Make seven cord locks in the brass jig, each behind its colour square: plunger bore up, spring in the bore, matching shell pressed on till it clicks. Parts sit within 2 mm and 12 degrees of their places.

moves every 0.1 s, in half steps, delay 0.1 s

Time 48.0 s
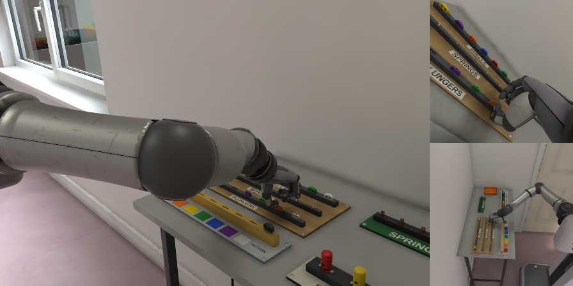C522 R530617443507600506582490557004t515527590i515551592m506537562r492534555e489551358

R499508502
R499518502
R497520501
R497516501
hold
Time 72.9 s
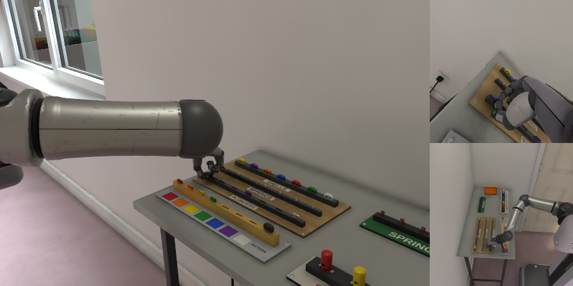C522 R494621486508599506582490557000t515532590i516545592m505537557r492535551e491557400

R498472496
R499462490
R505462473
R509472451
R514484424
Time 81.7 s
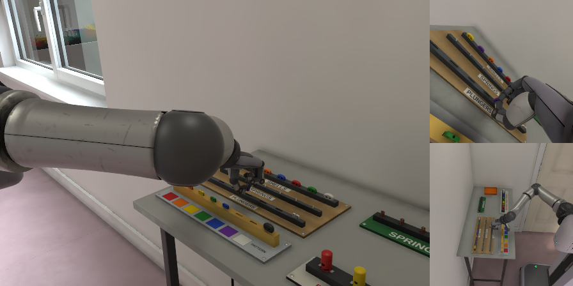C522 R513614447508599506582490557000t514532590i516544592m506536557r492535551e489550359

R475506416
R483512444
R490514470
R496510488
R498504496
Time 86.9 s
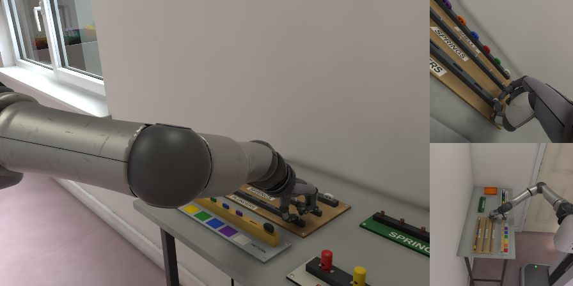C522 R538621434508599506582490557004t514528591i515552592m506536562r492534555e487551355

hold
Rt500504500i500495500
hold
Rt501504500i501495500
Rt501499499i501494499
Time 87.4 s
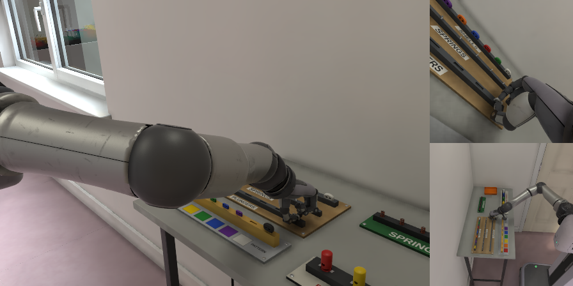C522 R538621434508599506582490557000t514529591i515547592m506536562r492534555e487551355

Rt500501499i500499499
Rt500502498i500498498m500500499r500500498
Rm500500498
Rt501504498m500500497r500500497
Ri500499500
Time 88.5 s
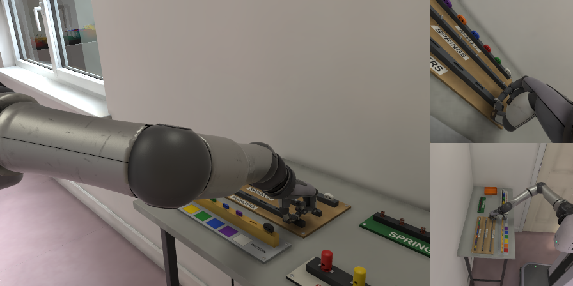C522 R538621434508599506582490557000t514529591i516544591m506536557r492535551e487551355

R494472501t500503499i500498499m500501499
R488462497
R472464492
R453472485
R427484478
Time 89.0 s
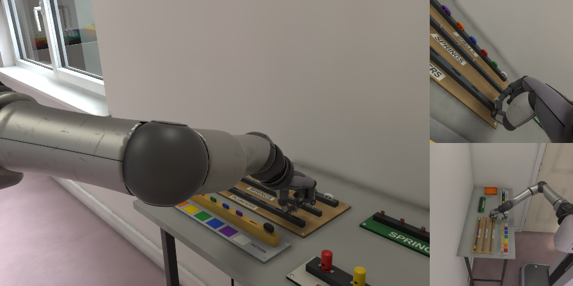C522 R535615434508599506582490557000t514531590i516544591m506537556r492535551e485549351

R409492472
R411500473
R427506478
R450512485
R470514491
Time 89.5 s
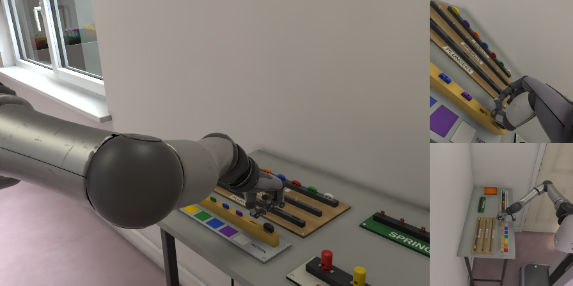C522 R518615428509599506582490557000t514531590i516544591m506537556r492535551e480549342

R486510496
hold
hold
hold
R499504502
R501510503
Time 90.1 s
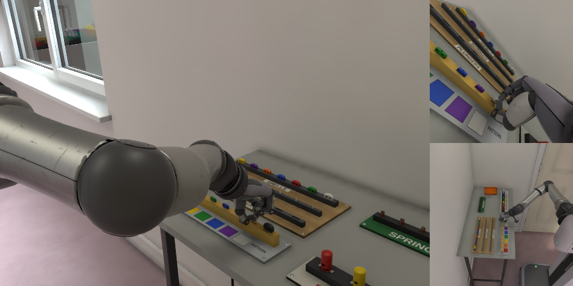C522 R516616427508599506582490557000t514531590i516544591m506537556r492535551e479550341

R501512503
R499510502
Rt500501500i501497498
hold
hold
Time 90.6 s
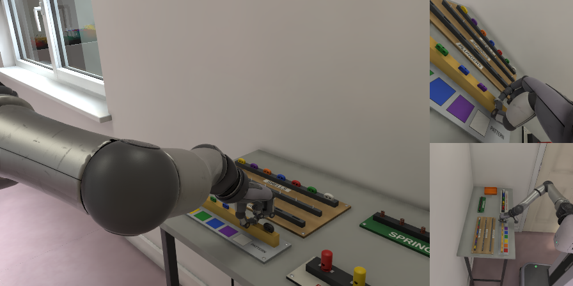C522 R516618427508599506582490557000t514531590i516544591m506537556r492535551e480550342

R499500502i500499499
Rt501500500i499500500
Rt500498500i499502500
Rt500497500i499503500
Rt500496500i500503500
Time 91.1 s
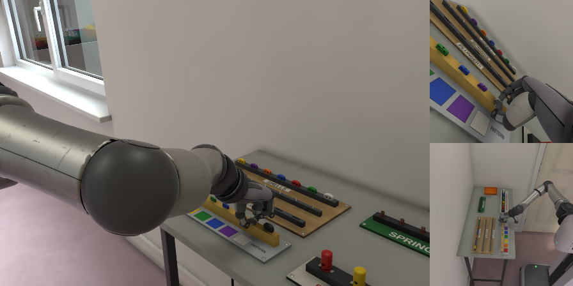C522 R516618427508599506582490557000t514530590i516545591m506537556r492535551e480550342

hold
hold
Rt500498501
R499496502t500498501
R499490502
R499480502
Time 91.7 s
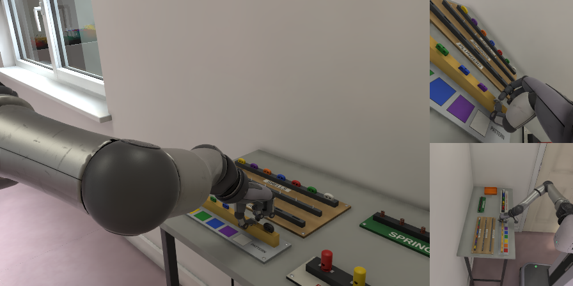C522 R516618427508600506582490557003t514527590i516548591m506537556r492535551e480550342

R501468503t500501500i499503500m500500502r500500502
R501468503t500502500m500499504r500499503
R501476503i499503501m500500504r500499504
Rm500500502
Rm499500502r500500502
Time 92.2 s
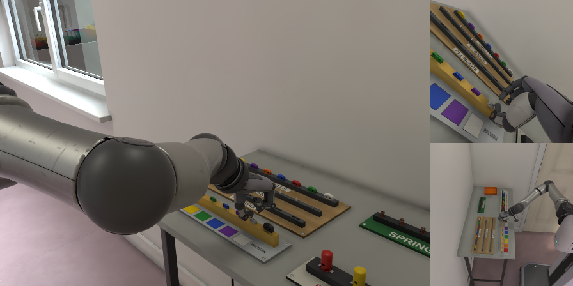C522 R517613428508599506582490557004t514527590i515551591m506537560r492534554e479549341

hold
hold
R495498520t500501500i500499500m500500501
R492498540t501503499i501497499m500500499r500500498
R489496564491500492500t500501500i500499500m500500501r500499500e538502559
R486494576481498486500t500503499i500497499m500500499r500500499e549502585
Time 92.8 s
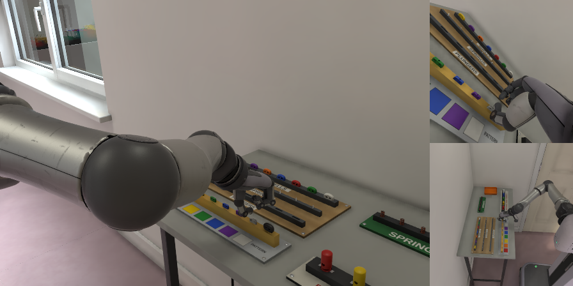C522 R516613431508599506582490557001t515529590i515550591m505536561r492534554e483549346

R483494588473498479500t500501500i500499500m500500501r500500501e554504609
R479494598472498478500i500498499
R476496607470496477500t500500501i500499501
R474498613470496477500t500501499i500498499
R474498618470496477500t500499500i500501500
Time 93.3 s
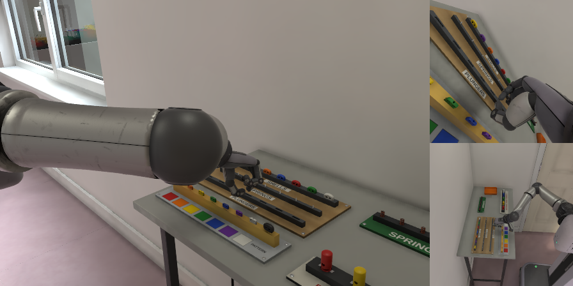C522 R513612451523596487579489560000t515530590i515548592m505536562r492534555e493548374

R473498622471498475500t500500501i500501500
R473498622471496475500t500500501i500500501
R473498622470496477500
R473502615470496477500e451522646
R476504607470496477500
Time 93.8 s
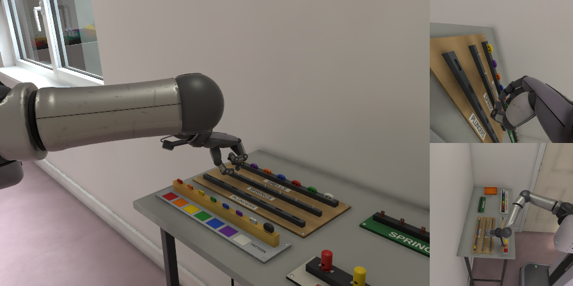C522 R508611476540585466576490565000t515531591i515548592m505536562r492534555e489549410

R478510592473496476500
R481512575473496476500
R485520554473496476500
R489526536472498478500
R494520517482498484500
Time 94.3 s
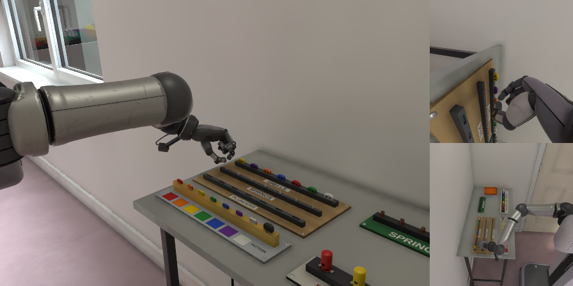C522 R505614493555567451572491568000t515531591i515548592m505536562r492534555e474555431

R496510507491498492500
hold
hold
hold
R500508500
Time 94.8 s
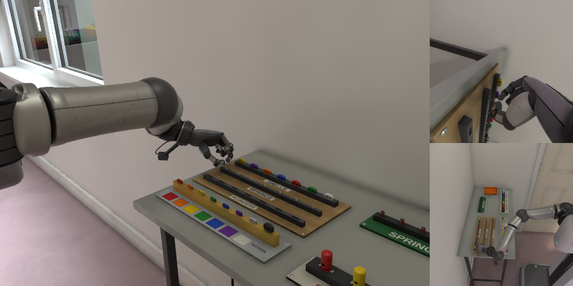C522 R505616494559561447571492570000t515531591i515548592m505536562r492534555e472557434

R500514500
R498518499
R498514499
R498510499
hold
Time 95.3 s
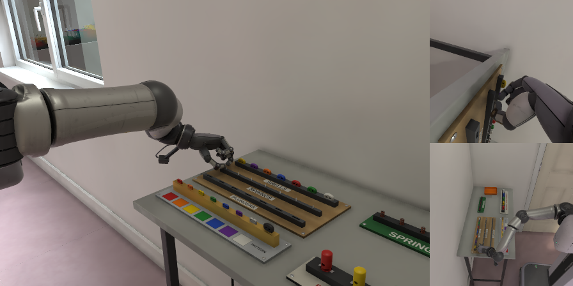C522 R505619494559561447571492570000t515531591i515548592m505536562r492534555e471559434

hold
hold
Rt500505500i501495500
hold
Ri500495499
Rt500500499i500498499
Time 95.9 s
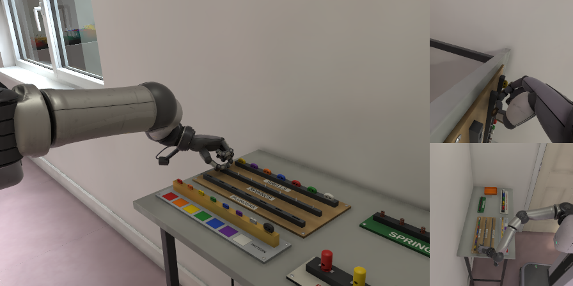C522 R505619494559561447571492570000t514534591i516545593m505536562r492534555e471559434

Rt501502498i501496497m500500499r500500499
Rm500500497r500500497
Ri500497498
Rt500502499i500498499m500500497
Rr500501498
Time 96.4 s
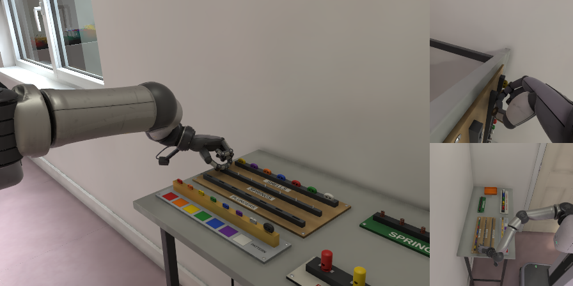C522 R505619494559561447571492570000t515534590i516544592m505536559r492534553e471559434

hold
hold
R499496502
R499492502
R497486501
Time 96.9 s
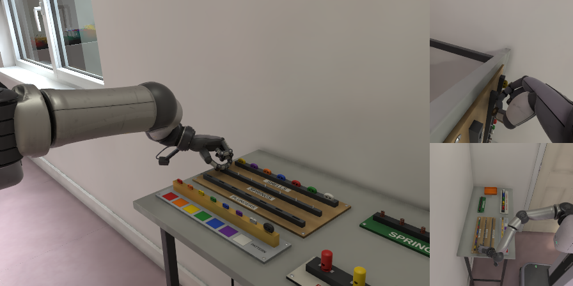C522 R505619494559561447571492570000t515533590i516544592m505536558r492535551e471559434

R498480499
R498474499
R493468493
R479464485
R463466472
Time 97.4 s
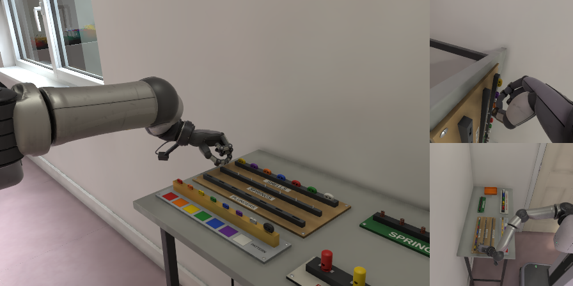C522 R504614494559561447571492570000t515534590i516544592m505536558r492535551e473555433

R451474462e522484480
R441484454
R435492450
R428496446498496496500
R424498444494488491500e502468501
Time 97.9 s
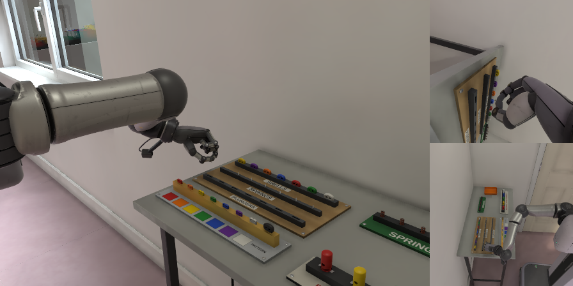C522 R491610484559561448571491570000t515534590i516544592m505536558r492535551e477551428

R426500445490482486500t500503499m500500499
R433504449488478485500i500497498r500500499
R444508458488476485500e473458528
R460512470488476485500t501503498m500501499e467458534
R476512482490480486500e464462534
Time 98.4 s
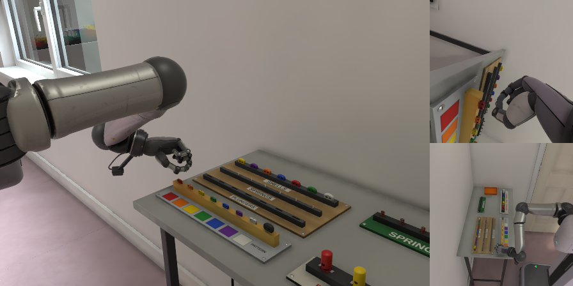C522 R479611474572552454558490581000t514534590i516544592m505536557r492535550e474543432

R486510492e474478524
R495506497
R498502499i500498499
Rt500503499
hold
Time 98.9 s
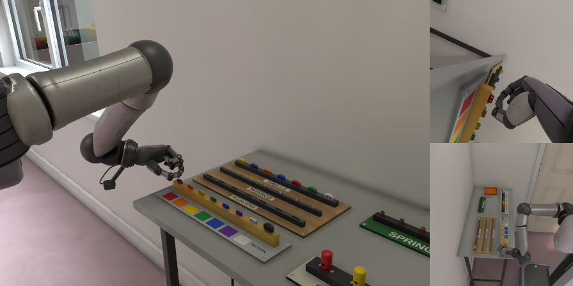C522 R477613473578546457552491585000t515534590i516544592m505537556r492535550e471540435

hold
Rm500499501r500500501
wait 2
R501500498e495494504
R501502498e490492508
Re486488510
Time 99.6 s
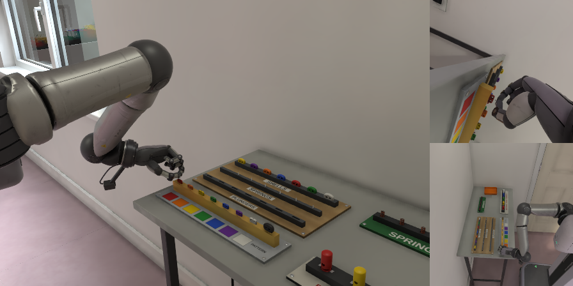C522 R478613473577546457553491584000t514534591i516544592m505536557r492535551e470540435

R498502499
R498502499
R498504499
hold
hold
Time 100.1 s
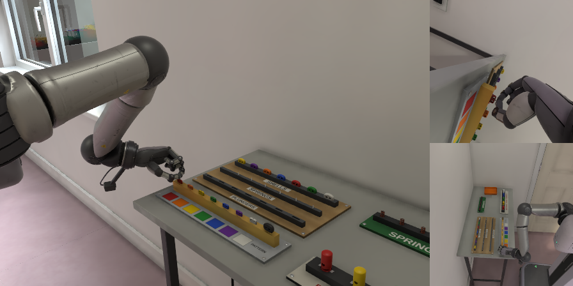C522 R477614473577547457553491585000t514534591i516544592m505536557r492535551e469539436

hold
hold
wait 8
R498496499
hold
hold
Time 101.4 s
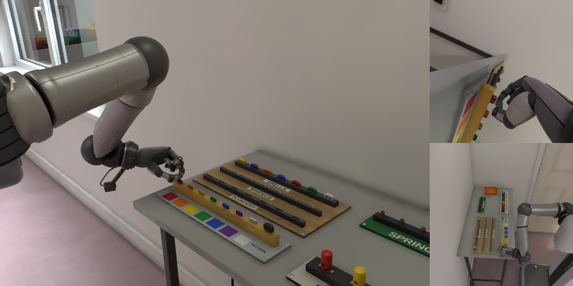C522 R477614472577547457553491585000t514534591i516544592m505536557r492535551e469539436

hold
hold
R499500502
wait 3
R498500499
R498502499t500502499
Rt500501500i500499500
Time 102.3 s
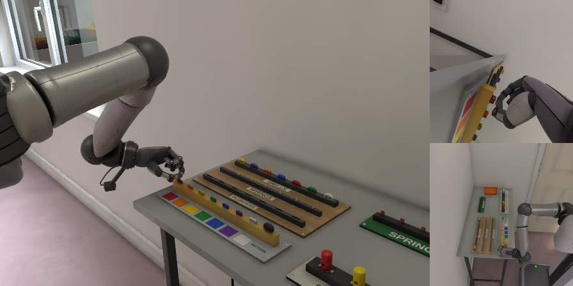C522 R477614473577547457553491585000t514534591i516544592m505536557r492535551e469539436

Rt500499500i500501500
Rt500498500i500502500
Rt500496500i499503500
Rt500498500i499504500m500500502r500500502
Rm500499503r500499503
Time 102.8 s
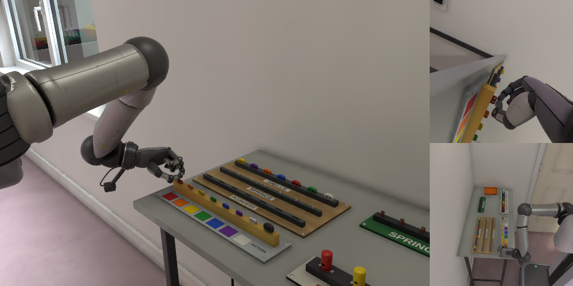C522 R477614473577547457553491585000t514531591i515546592m505536557r492535551e469539436

Rm500500504r500499503
Rm500500502r500499502
R500492500m500500502r500500502
R502486501502502501500m500501502
R516480505504508505500t500499500
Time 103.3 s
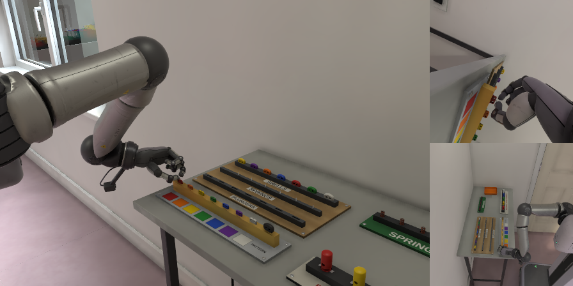C522 R477613473577547457553491584000t514531591i515549592m505536562r492534555e469538436

R533480511508516510500
R554482519510522514500
R567488525511524516500
R578492530511524516500
R584496531510524514500
